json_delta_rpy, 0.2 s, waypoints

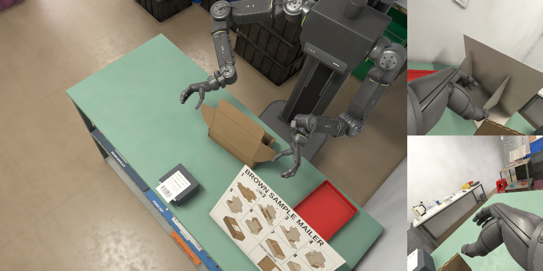R 619 -322 970, 88 22 -41, 26 -97 3, 52, tips 12 7 104, 18 72 105, 4 72 106, -11 72 102, -23 73 92. L 624 113 971, 83 -38 -41, -43 -90 -5, 52, tips 13 -7 105, 18 -72 106, 3 -72 105, -10 -72 102, -23 -74 91. Base. Camera 1203 162 2084, -40 -27 -88, -63 78 4

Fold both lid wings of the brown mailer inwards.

{"right": {"position": {"x": -3.5, "y": 10.5, "z": 0.1}, "rotation": {"roll": 0.2, "pitch": -0.8, "yaw": 0.0}, "thumb": {"thumb_x": 0.0, "thumb_y": 0.5, "thumb_z": -0.1}, "index": {"index_x": -0.3, "index_y": 0.7, "index_z": 0.9}, "middle": {"middle_x": 0.0, "middle_y": 0.1, "middle_z": 0.0}, "ring": {"ring_x": 0.0, "ring_y": 0.1, "ring_z": 0.0}, "little": {"little_x": -0.2, "little_y": -0.3, "little_z": 0.0}}, "left": {"position": {"x": -11.0, "y": -11.3, "z": -0.7}, "rotation": {"roll": 0.6, "pitch": -0.3, "yaw": -3.5}, "thumb": {"thumb_x": 0.0, "thumb_y": 0.1, "thumb_z": 0.0}, "index": {"index_x": 0.0, "index_y": -0.1, "index_z": 0.0}, "middle": {"middle_x": 0.0, "middle_y": -0.1, "middle_z": 0.0}, "ring": {"ring_x": 0.0, "ring_y": -0.1, "ring_z": 0.0}, "little": {"little_x": -0.1, "little_y": 0.0, "little_z": 0.0}}, "base": {"forward": 0.0, "left": -0.1, "turn_left": 0.0}}
